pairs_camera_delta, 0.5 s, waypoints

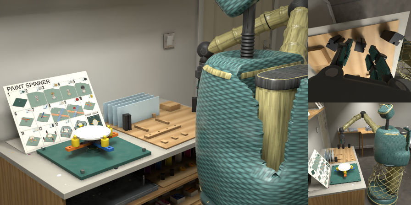R 256 -38 2210, 0 96 29, 31 27 -91, 48. Base. Camera 731, -1 -96 -29

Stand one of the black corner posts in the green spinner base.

position x=+2 y=+42 z=+12
